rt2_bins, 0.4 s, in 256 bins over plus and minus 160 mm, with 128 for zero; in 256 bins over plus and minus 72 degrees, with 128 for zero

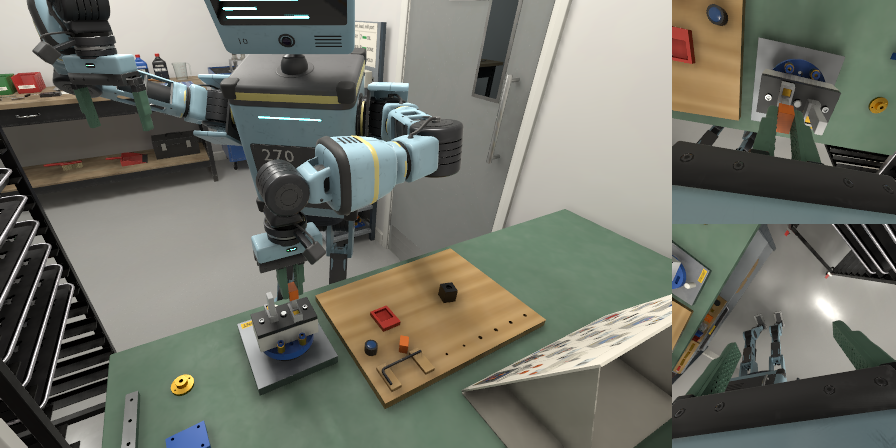R 410 -257 410, 0 0 -100, 0 -100 0, 110. L 547 121 159, 0 0 -100, 58 -82 0, 16. Base. Camera 1008 296 603, -83 -16 -53, -19 98 0

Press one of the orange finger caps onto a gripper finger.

0 128 128 128 128 128 128 0 128 128 127 128 128 128 182 128 128 128
